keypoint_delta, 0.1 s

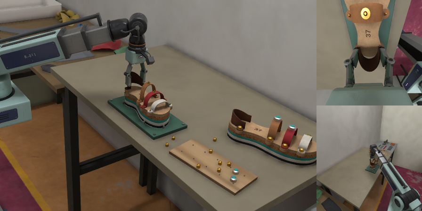R -43 679 1431, 0 100 0, -80 0 -61, 55. Base. Camera 795, 3 48 88, 100 -7 0

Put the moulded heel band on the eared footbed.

R500503500494500495506500504 B500500500
